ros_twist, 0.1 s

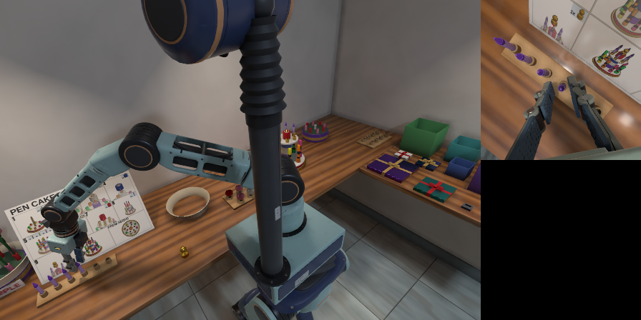R 442 594 85, 21 24 -95, 77 -64 1, 26. Base. Camera -355 355 773, 72 -44 -53, -57 -81 -11

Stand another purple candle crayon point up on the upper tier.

twist: {linear: {x: 0.001, y: 0.000, z: -0.031}, angular: {x: 0.00, y: 0.00, z: 0.00}}
gripper: {position: 0.026}
cmd_vel: {linear: {x: 0.000, y: 0.000}, angular: {z: 0.00}}
